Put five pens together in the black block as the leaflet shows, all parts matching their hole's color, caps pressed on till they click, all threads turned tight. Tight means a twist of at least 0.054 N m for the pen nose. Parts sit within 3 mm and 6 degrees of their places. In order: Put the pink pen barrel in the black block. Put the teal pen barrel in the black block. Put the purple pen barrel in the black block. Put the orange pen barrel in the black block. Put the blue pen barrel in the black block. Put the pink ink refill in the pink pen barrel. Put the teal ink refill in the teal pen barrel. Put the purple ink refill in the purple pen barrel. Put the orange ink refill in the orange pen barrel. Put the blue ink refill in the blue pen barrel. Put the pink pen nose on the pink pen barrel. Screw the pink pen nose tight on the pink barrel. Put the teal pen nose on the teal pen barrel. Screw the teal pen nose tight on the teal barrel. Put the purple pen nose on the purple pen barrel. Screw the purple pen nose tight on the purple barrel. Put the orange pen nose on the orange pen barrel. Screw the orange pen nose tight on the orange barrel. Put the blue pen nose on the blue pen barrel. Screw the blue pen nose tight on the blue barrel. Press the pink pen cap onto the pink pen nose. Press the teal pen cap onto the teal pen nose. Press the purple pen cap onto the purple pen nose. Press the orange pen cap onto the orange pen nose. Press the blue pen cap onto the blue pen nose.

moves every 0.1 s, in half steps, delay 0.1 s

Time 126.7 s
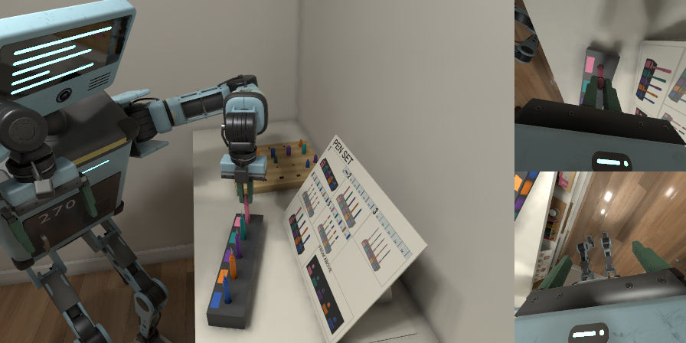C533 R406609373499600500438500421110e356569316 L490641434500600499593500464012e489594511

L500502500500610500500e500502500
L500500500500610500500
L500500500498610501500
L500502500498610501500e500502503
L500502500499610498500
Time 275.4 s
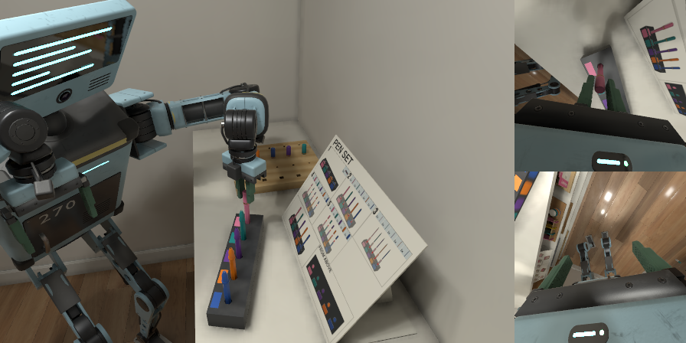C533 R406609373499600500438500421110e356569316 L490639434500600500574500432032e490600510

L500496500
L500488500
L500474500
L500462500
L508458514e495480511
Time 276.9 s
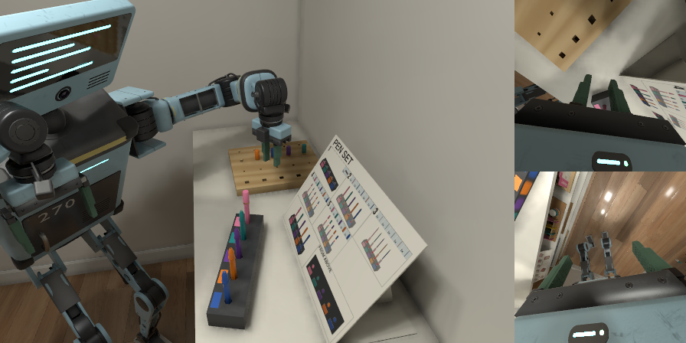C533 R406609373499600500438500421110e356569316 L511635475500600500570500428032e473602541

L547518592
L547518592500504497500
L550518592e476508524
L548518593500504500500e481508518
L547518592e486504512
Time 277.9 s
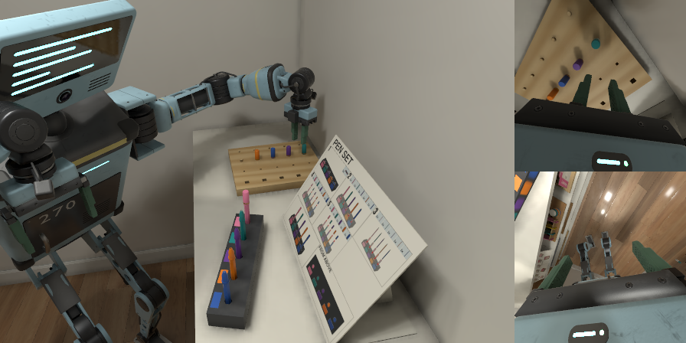C533 R406609373499600500438500421110e356569316 L537645527500600500565500424032e465604549

L522538538e505504497
L509532513e500504500
L502514503
hold
L500500500
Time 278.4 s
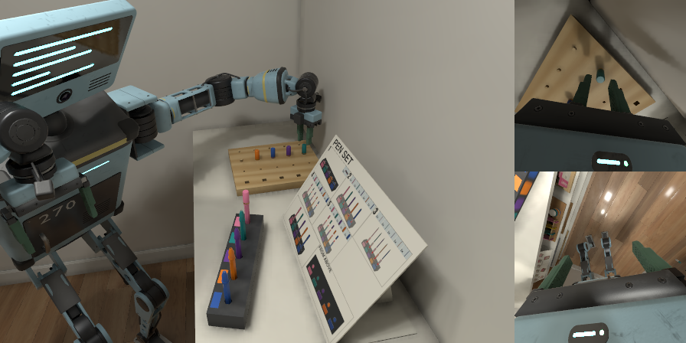C533 R406609372499600500438500421110e356569316 L541652534500600500564500423032e466604549

hold
L500510497
L500526497497500500500
L500538497
L500540500
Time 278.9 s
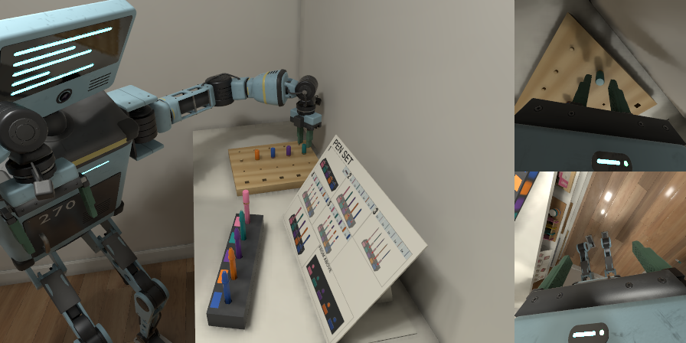C533 R406609373499600500438500421110e356569316 L541657534501600499564499423032e465605549

L500528500
L500512500
L500502500
hold
L500500500500500500468
hold
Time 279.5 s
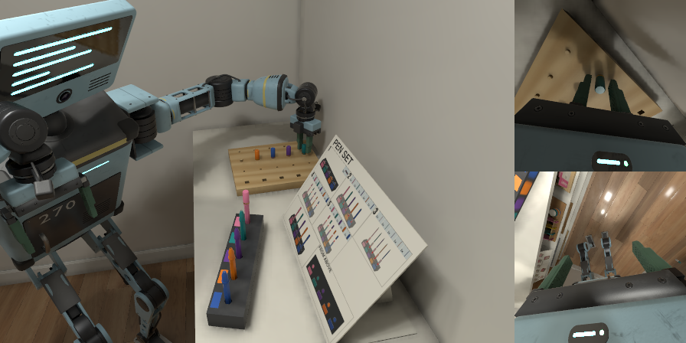C533 R406609373499600500438500421110e356569316 L541660534501600499564499423032e465605549

hold
hold
hold
hold
L500488500
L499472496
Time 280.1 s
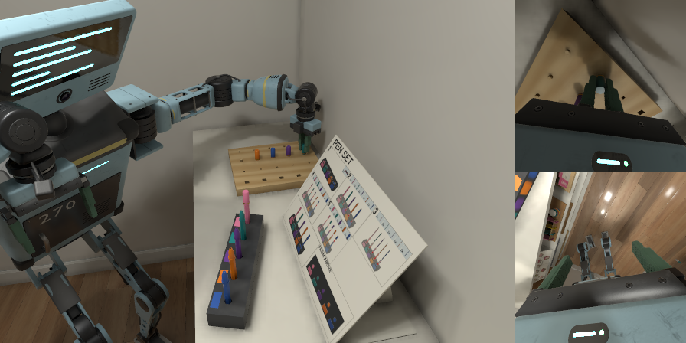C533 R406609373499600500438500421110e356569316 L541660534501600499564499423016e465605549

L488456476500498500500
L477446453
L466454431500496500500
L459468414500494500500
L455476405501494502500
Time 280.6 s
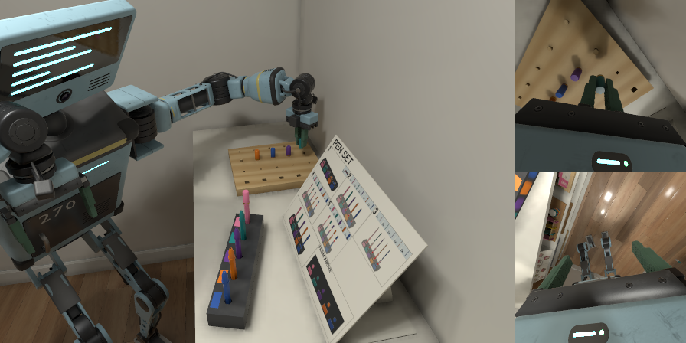C533 R406609373499600500438500421110e356569316 L535648520502600499566499425016e464604550

L454478403500494503500
L454478403498494501500
L454478403
L455478405500496500500
L455476405498494501500
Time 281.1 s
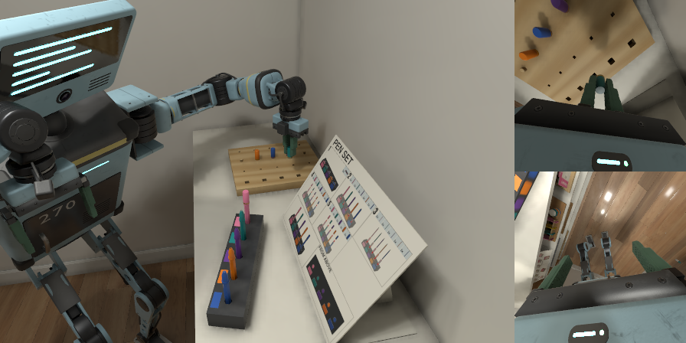C533 R406609373499600500438500421110e356569316 L522642493501600500570499428016e468604546

L455476405498494501500
Re500500500 L455476405501496502500e538496456
L455478405501496502500
L454476403498494501500
L454478403498494501500
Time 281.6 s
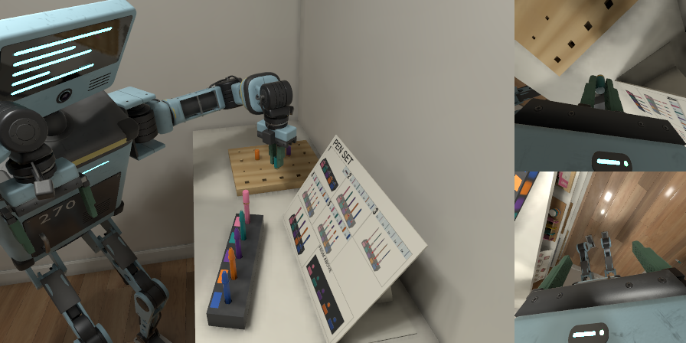C533 R406609373499600500438500421110e356569316 L510635467501600499573499432016e479603534

L455478405500494500500
L455476405e539488424
L455476405500496500500e535486421
L455476405498494501500e530474421
Re501498502 L455478405498494501500e523464418
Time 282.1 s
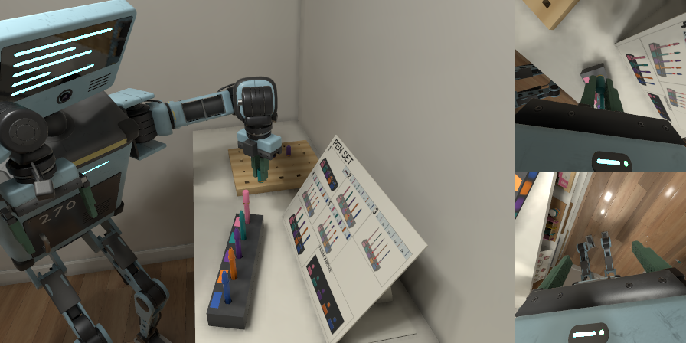C533 R406609372499600500438500421110e356570316 L498629440500600500577500436016e489599513

L455476405500494500500e516454418
L457482411500494500500e510458417
L466498426
L477518450
L488520476
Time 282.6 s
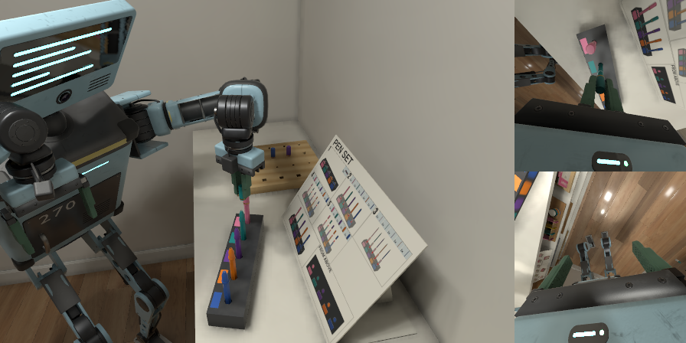C533 R406609372499600500438500421110e356570316 L488627419500600500579500439016e492592493

L495514493
L500506500
L501502502499498498500
hold
L500500500500500500500
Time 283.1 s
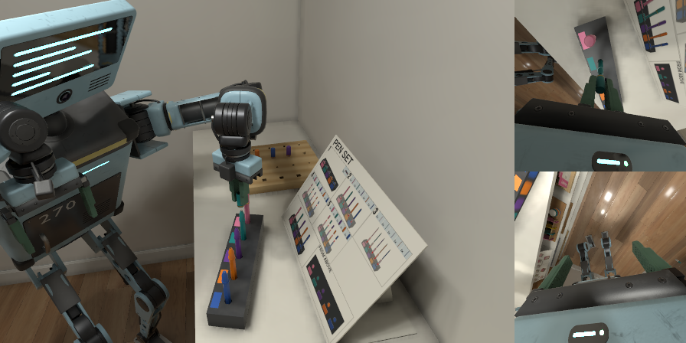C533 R406609373499600500438500421110e356570316 L487629418501600499580499439016e492593493

hold
L500512500
L502524499
L502534499
L500536500
L500532500
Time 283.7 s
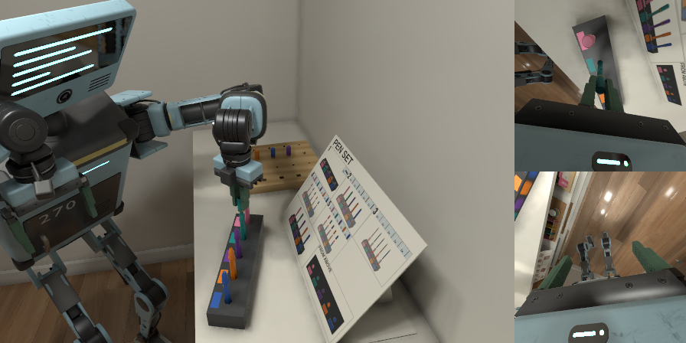C533 R406609373499600500438500421110e356570316 L487634418500600499579499439016e493596494

L500526500
L500520500
L500516500
L500514500
L500518500
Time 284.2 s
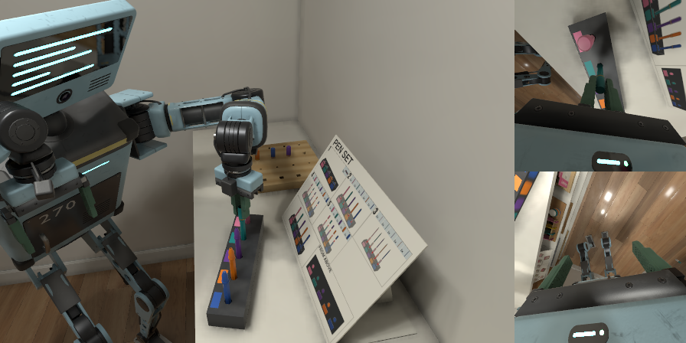C533 R406609373499600500438500421110e356569316 L487639418501600499579498439016e493598494

L501518502
hold
L501514502
L500510500
L500504500
L500500500
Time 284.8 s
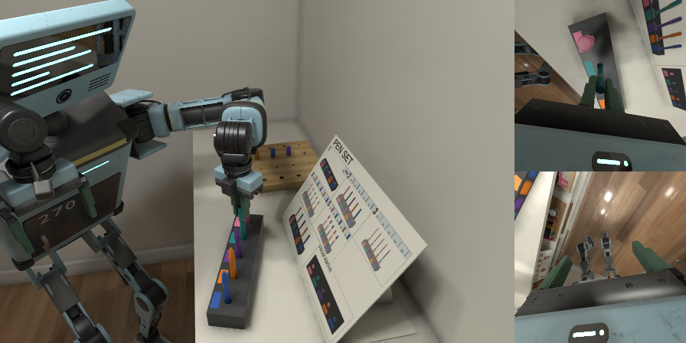C533 R406609373499600500438500421110e356570316 L487639418501600499579499439016e493598494

hold
L500500500
hold
hold
L500500500500500500516
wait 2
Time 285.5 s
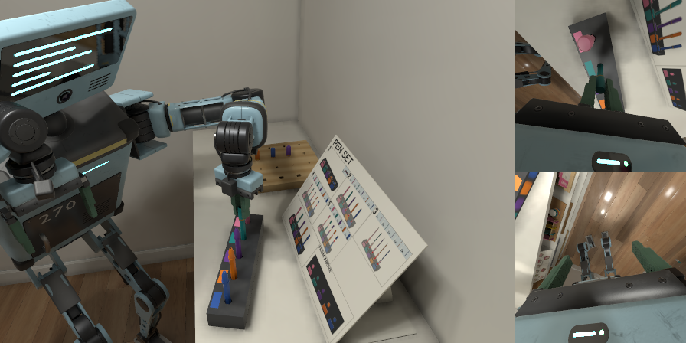C533 R406609373499600500438500421110e356570316 L487639418501600499579499439029e493598494

hold
L500496500
L500486500
L500474500
L500464500
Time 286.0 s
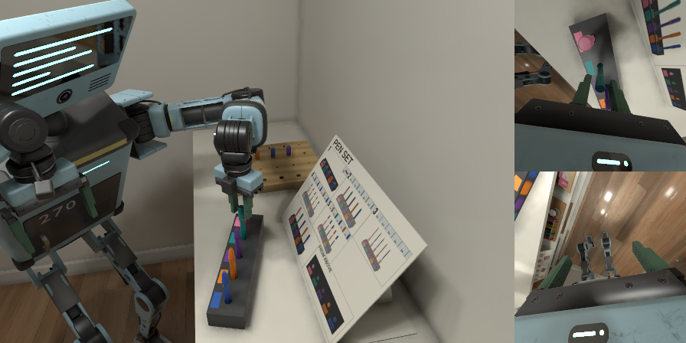C533 R406609373499600500438500421110e356570316 L487637418500600499579499439032e493597494

L506458515
L517458545
L526474572e489492568
L530498589e484500585
L532514595
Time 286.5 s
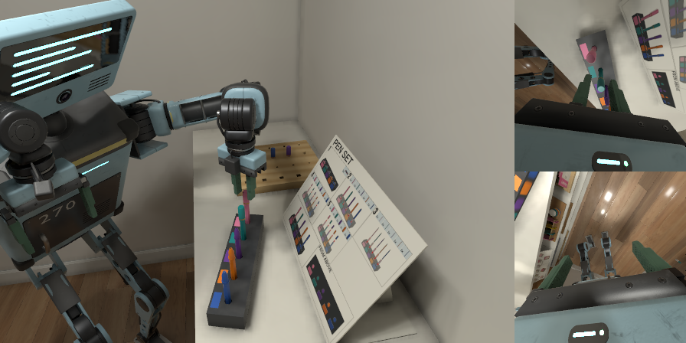C533 R406609373499600500438500421110e356569316 L491628429501600499579499439032e490595507

L533518596
L533516596501500502500
L533516596
L535516595
L535516595
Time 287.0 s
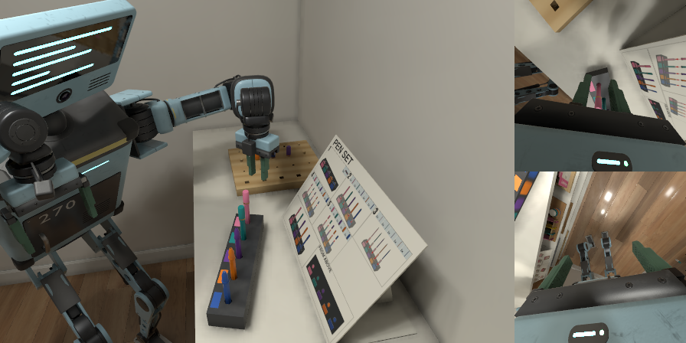C533 R406609373499600500438500421110e356569316 L500633456500600499579499439032e481600530

L532516595
L532516595
L535516595
L535516595
L533516596
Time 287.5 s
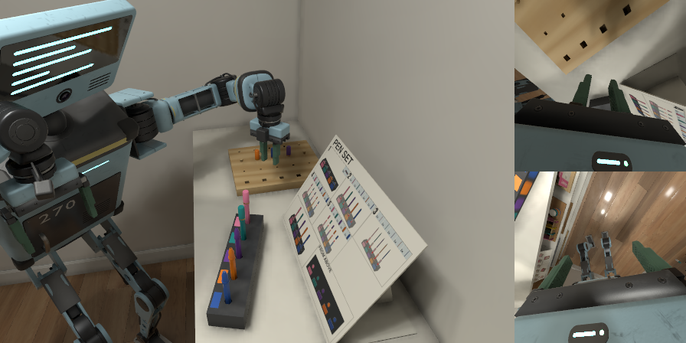C533 R406609373499600500438500421110e356569316 L510638482500600499579499439032e468603546

L532516595
L534518594
Re500500500 L535518595e467510526
L533516596
L535516595
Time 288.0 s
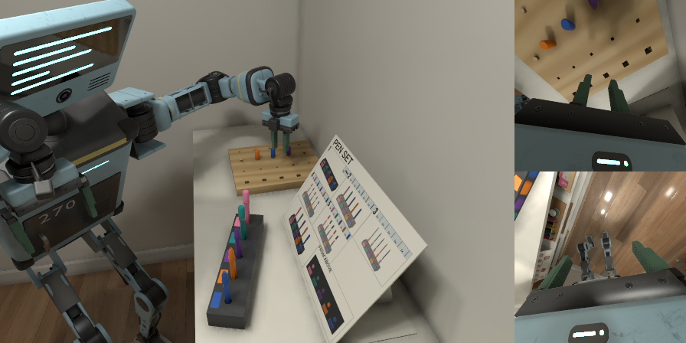C533 R406609373499600500438500421110e356569316 L519642508500600499579499439032e458605555

L532520595
L532522590
L525528570
L515536538
L505530514
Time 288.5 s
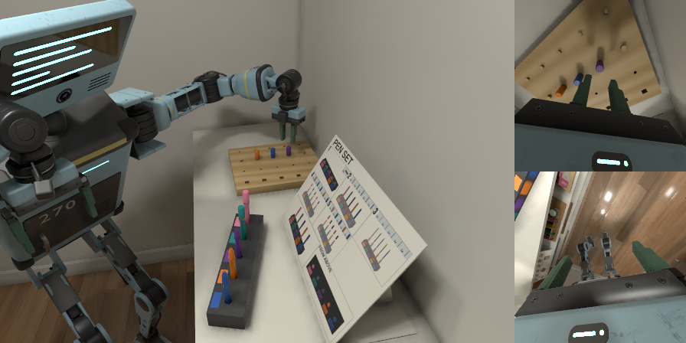C533 R406609373499600500438500421110e356569316 L526649531500600499579500439032e454605557

L501514502
hold
L500500500
hold
L500508500
L500526500e500508503
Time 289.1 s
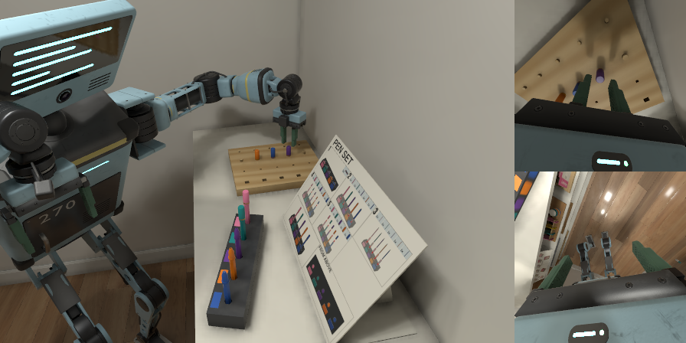C533 R406609373499600500438500421110e356569316 L527652532501600500579499439032e454605557

L500538500
L500538500
L498530501
hold
hold
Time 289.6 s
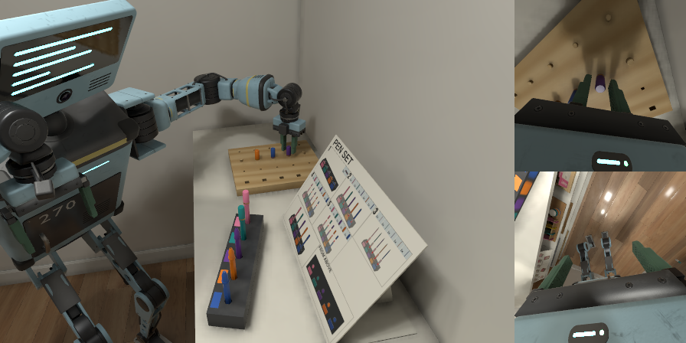C533 R406609373499600500438500421110e356569316 L527660532500600500579500439032e454606558

hold
L500500500500500500468
hold
hold
hold
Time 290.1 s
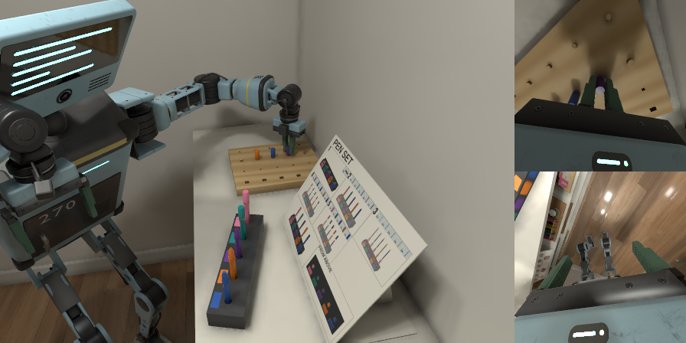C533 R406609373499600500438500421110e356569316 L527660532500600500579500439016e453606558

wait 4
L500488500
L499472496
L493456476
L486448452
L476456427
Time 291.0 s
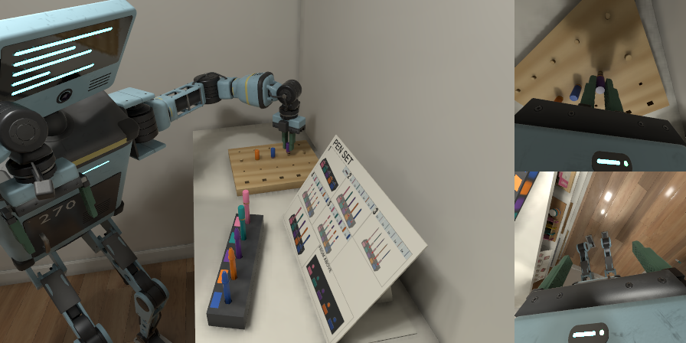C533 R406609373499600500438500421110e356569316 L525653528501600500579499439016e454605557

L470470409
L468478403
L468478403
L467480401
L467480401
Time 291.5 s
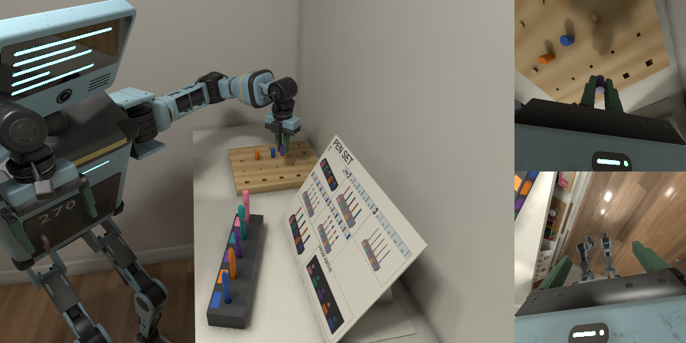C533 R406609373499600500438500421110e356569316 L518646506501600500579499439016e459604554

L468478403
L468478403
L469478400
Re500500500 L467480401e550488446
L467480401e546484441
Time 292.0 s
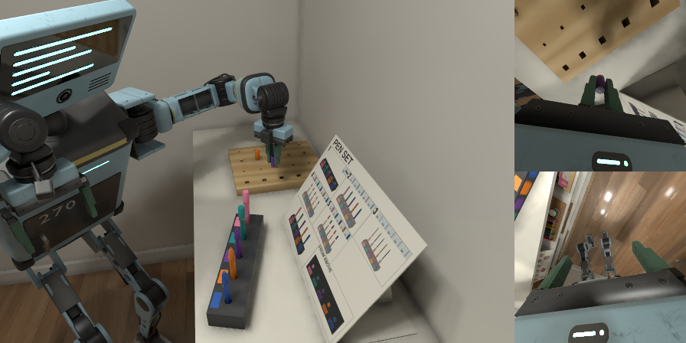C533 R406609373499600500438500421110e356569316 L509639476500600500579500439016e474602540

L468478403e546484436
L468478403e544484427
L470478401e543482421
L468480403
L467478401
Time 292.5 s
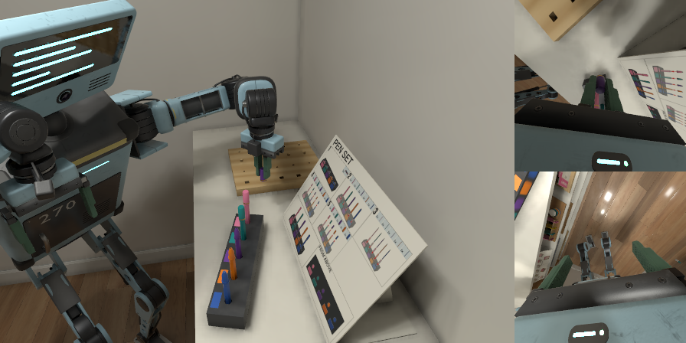C533 R406609373499600500438500421110e356570316 L500634449500600500579500439016e486598520

L468478403
L468478403
L468480403e515474404
L467480401
L467478401
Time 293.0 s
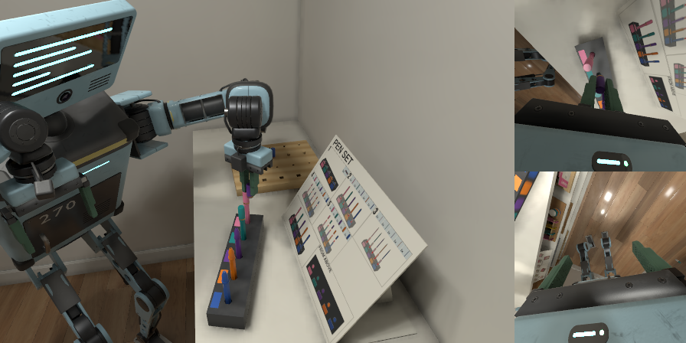C533 R406609373499600500438500421110e356570316 L492628422500600500579500439016e492592493

L469482407
L477502428
L486520452499500498500
L494522477
L498514494
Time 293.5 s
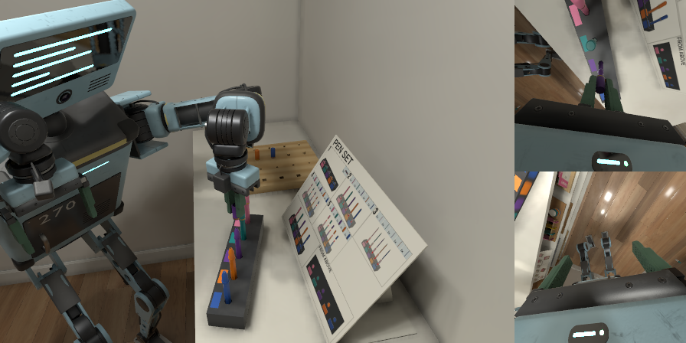C533 R406609372499600500438500421110e356570316 L485628402500600500579500439016e492591477

hold
hold
hold
L500512500
L501524502
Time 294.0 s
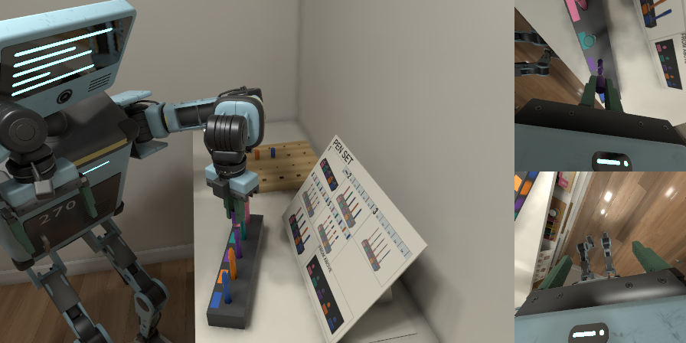C533 R406609373499600500438500421110e356570316 L485630402500600499579499439016e492592477

L501534502
L500538500
L500532500
L500526500
L500520500
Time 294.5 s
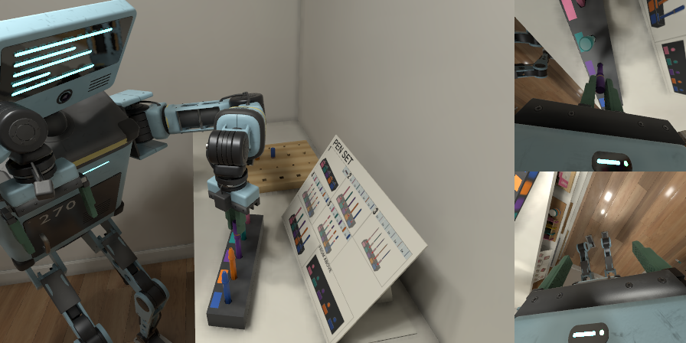C533 R406609373499600500438500421110e356570316 L485638402500600499579499439016e493596478

L500516500
L500514500
L500518500
L500520500
L500518500
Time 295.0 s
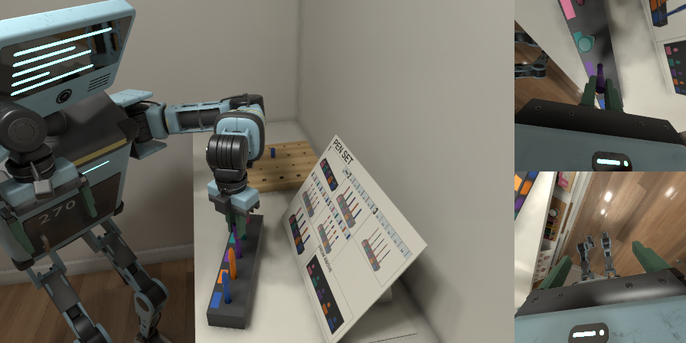C533 R406609373499600500438500421110e356570316 L485639402501600499579499439016e493597478

L500514500
L500510500
L500504500e500492503
L500500500e500494503
Le500500500
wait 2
